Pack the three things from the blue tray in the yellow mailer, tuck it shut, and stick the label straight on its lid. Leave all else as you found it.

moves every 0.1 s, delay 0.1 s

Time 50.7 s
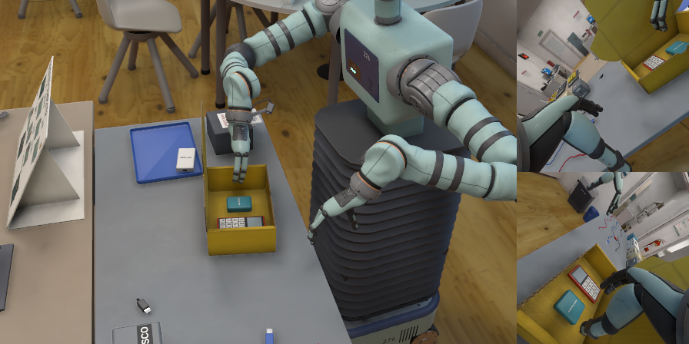C538 R489729547488599501499500400059t513503605i518575605m503575605e488704639 L539723483500600501594500534081t513510603i518411604m503411605e634691486

R503495552501527500500e493501536
R503497551501527499500
R503498550501527499500
R499499546501527500500
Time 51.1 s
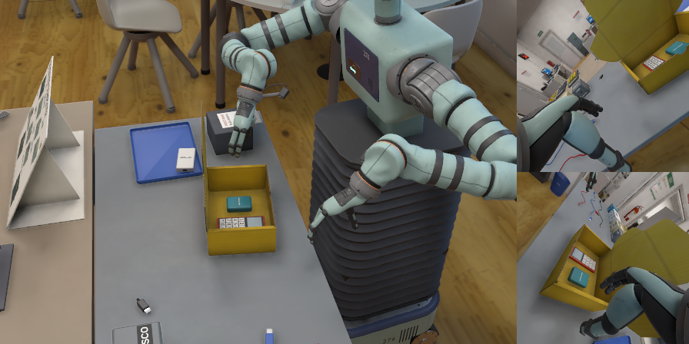C538 R490727569489599505460500408059t513503605i518575605m503575605e484703655 L539723484500600501594500534081t513510603i518411604m503411605e635691486

R493500541501527500500
R484502534501527500500
R476505526501527499500
R468506518500527500500
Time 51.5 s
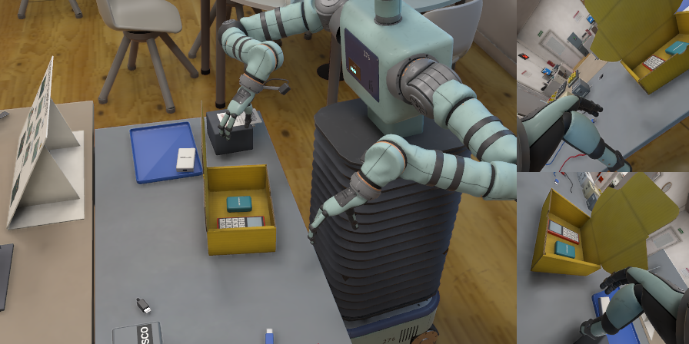C538 R485728585492599509427501432059t513503605i518575605m503575605e482699666 L539723483500600501594500534081t513510603i518411604m503411605e634691486

R460507511500527500500e499499498
R455509505501527500500
R452510502501527500500
R453512501500525501500
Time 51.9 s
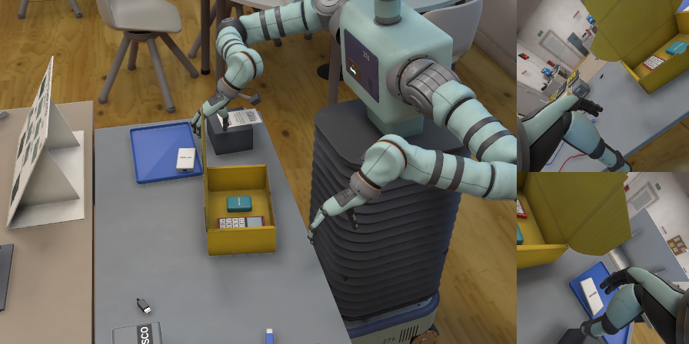C538 R467732589498599512405502467059t513503605i518575605m503575605e481697666 L539723483500600501594500534081t513510603i518411604m503411605e634691486

R456517501500523501500
R468521501500517501500
R486522501500508501500
R498517501
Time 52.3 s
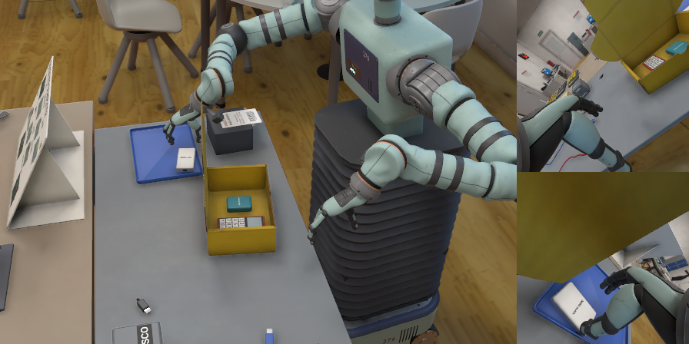C538 R450740589501599513400502497059t513503605i518575605m503575605e482699659 L539723483500600501594500534081t513510603i518411604m503411605e634691486

R501508501
hold
hold
hold
R501507501499501500500
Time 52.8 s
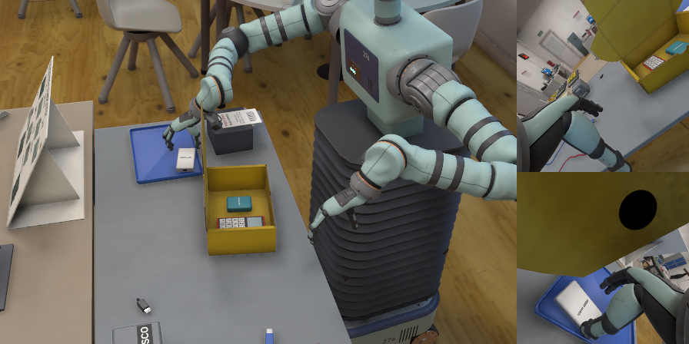C538 R450743589501599513400501497059t513503605i518575605m503575605e483701659 L539723483500600501594500534081t513510603i518411604m503411605e635691486

R502516501
R502518501
R501515501
R499509502
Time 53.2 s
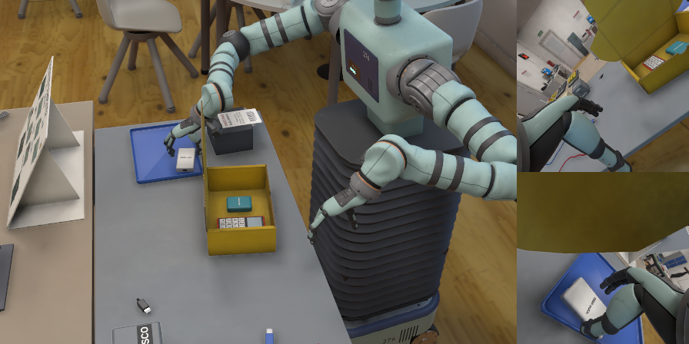C538 R450749589501599512400501498059t513503605i518575605m503575605e484704659 L539723483500600501594500534081t513510603i518411604m503411605e634691486

R496502502
R493498501
R491498500
R490498501
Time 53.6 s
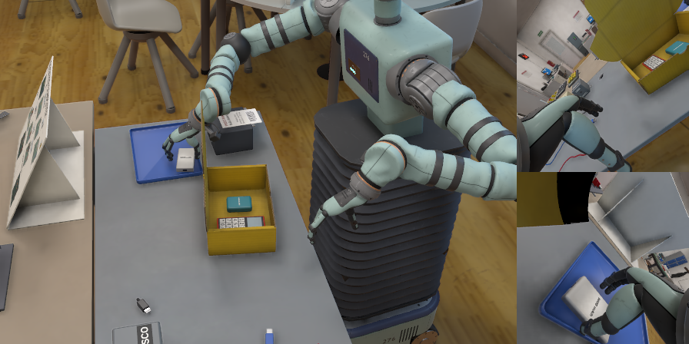C538 R448752589501599512400501498059t513503605i518575605m503575605e484705658 L539723483500600501594500534081t513510603i518411604m503411605e634691486

R492498501
R496498501
hold
hold
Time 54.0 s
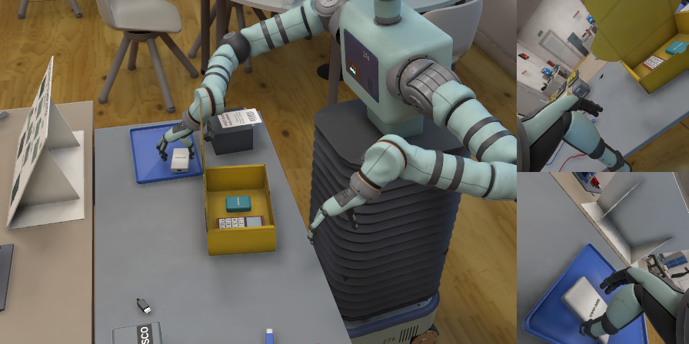C538 R445752589501599512400501498059t513503605i518575605m503575605e484705658 L539723483500600501594500534081t513510603i518411604m503411605e634691486

R504500501500501500500
R507501501
R506503501500501500500
R503505501
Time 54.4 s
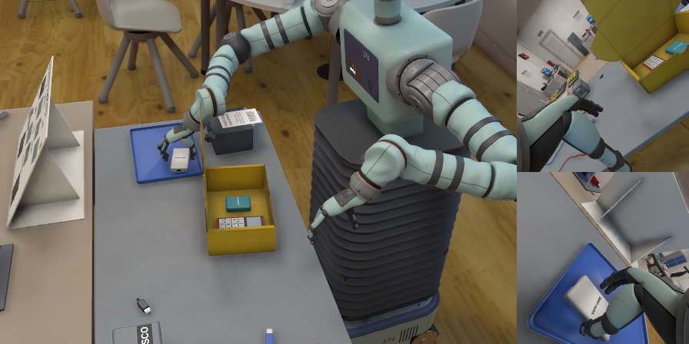C538 R446752588501599512400501499059t513503605i518575605m503575605e484705658 L539723483500600501594500534081t513510603i518411604m503411605e635691486

R501503501
hold
hold
Rt500503500i500496500m500497500
Rt500505500i500494500m500495500
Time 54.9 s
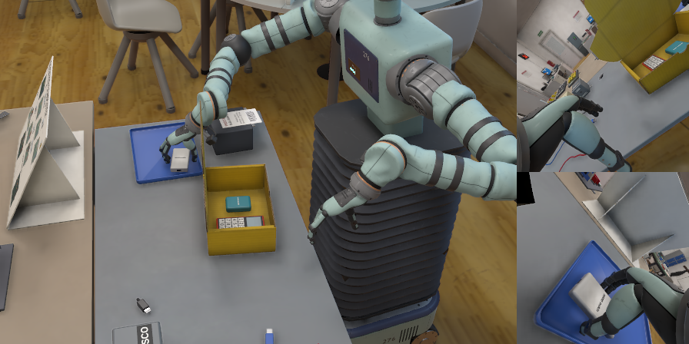C538 R447754588501599512400501500059t513503605i518575605m503575605e484706657 L539723483500600501594500534081t513510603i518411604m503411605e634691486

Rt500505500m500495500
Rt500505500i500495500m500495500
Rt500504500i500495500m500495500
Rt500504500i500495500m500495500
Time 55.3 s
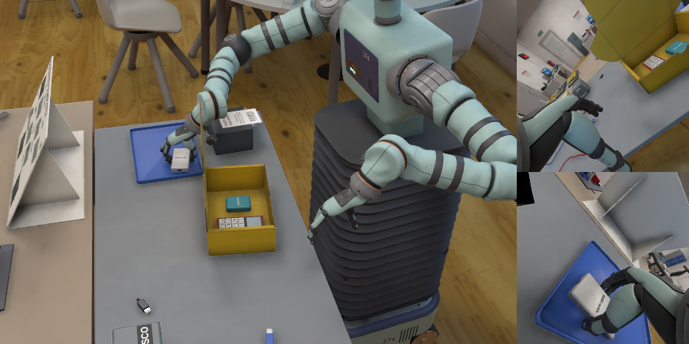C538 R447754588501599512400501500047t513509605i518568605m503569605e484706657 L539723483500600501594500534081t513510603i518411604m503411605e634691486

Rt500499500i499500500m500498500
Rt500506500i500497500
Rt500513499i500493499m500497499
Rt501519498i500490499m500496499
R501497501t501517498m500495499
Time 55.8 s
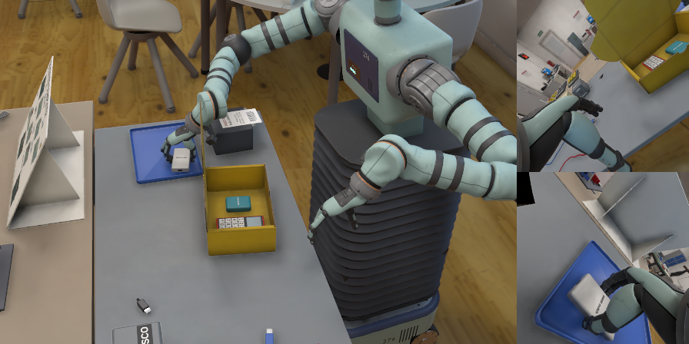C538 R447754588501599512400501500044t513510605i518566605m503567605e484706657 L539723483500600501594500534081t513510603i518411604m503411605e635691486

R501490501t501517497i500489498m500493498
R501480501i500488498
R504467502500499500500m500493499
R509458502500497500500
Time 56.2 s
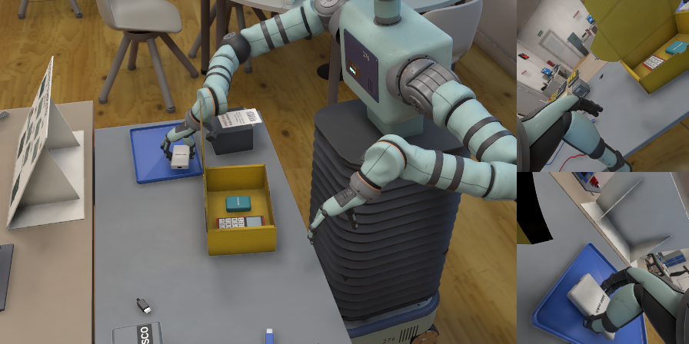C538 R447750588501599512400501500043t513511605i518566605m503566605e484704658 L539723483500600501594500534081t513510603i518411604m503411605e634691486

R526462501500490500500
R543472502500484500500
R551481503500481500500
R555486502501479500500
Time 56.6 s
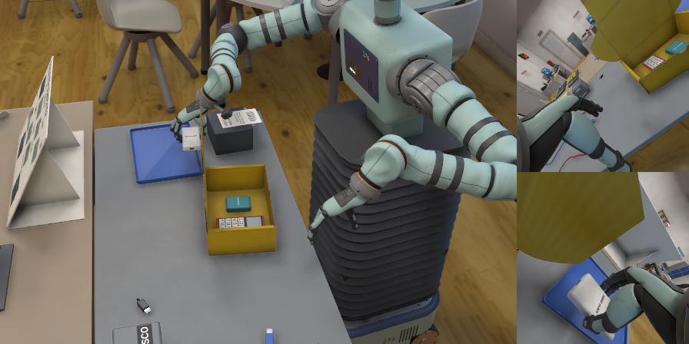C538 R458735589499599512401500485043t513511604i518566605m503566605e482699662 L539723483500600501594500534081t513510603i518411604m503411605e635691486

R556489502501478499500
R556490501500478499500
R555490497500477499500
R551490490501475499500
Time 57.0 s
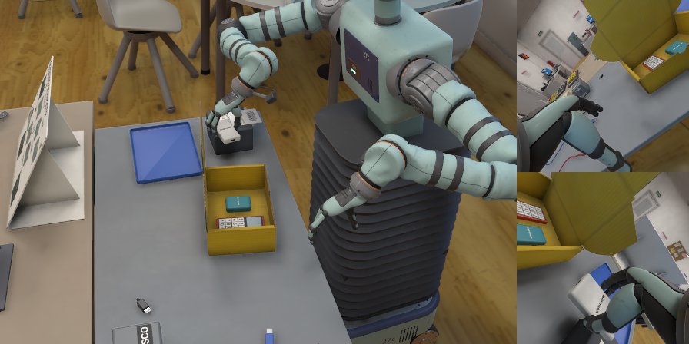C538 R481730589494599511411500454043t513511604i518566605m503566605e481698666 L539723483500600501594500534081t513510603i518411604m503411605e634691486

R539492475501473499500
R524495461500472499500
R509498452500474499500
R498500448500477499500
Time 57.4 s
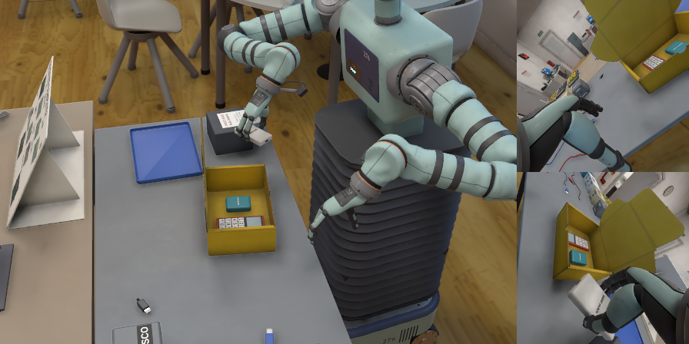C538 R498727578491599509436501423043t513511604i518566605m503566605e482700657 L540723483500600501594500534081t513510603i518411604m503411605e634691486

R493500446499478500500
R492500446498478500500
R492501447498478500500
R491501447499478500500
